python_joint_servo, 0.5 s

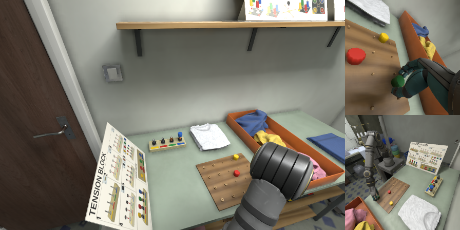R joints 53 26 -11 113 74 17 -87, 316 -395 830, 0 0 -100, 73 -68 0, 37, tips 12 14 104, 20 64 105, 5 64 105. Torso joints 490. Base. Camera 25 134 1482, 80 -22 -56, -27 -96 0
arm.servo_j([0.927, 0.461, -0.193, 1.979, 1.300, 0.292, -1.520])
arm.gripper.move(0.037)
arm.move_thumb(0.012, 0.014, 0.104)
arm.move_index(0.020, 0.064, 0.105)
arm.move_middle(0.005, 0.064, 0.105)
torso.move(0.490)
base.move(0.000, 0.000, 0.000)

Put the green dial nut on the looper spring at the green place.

arm.gripper.move(0.022)
arm.move_thumb(0.012, 0.022, 0.104)
arm.move_index(0.020, 0.057, 0.105)
arm.move_middle(0.005, 0.055, 0.105)
